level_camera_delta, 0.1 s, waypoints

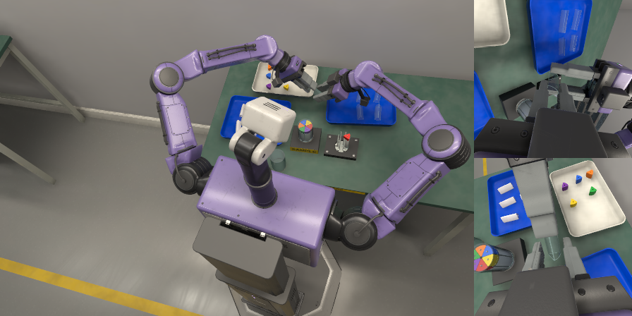R 91 1134 800, -65 71 27, 38 0 93, 34. L 59 1105 811, 65 71 -27, 65 -70 -28, 19. Base. Camera 1257, -16 88 45, 98 17 0

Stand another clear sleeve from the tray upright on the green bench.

R520480490492509504500 L505510495529529508496 B500500499
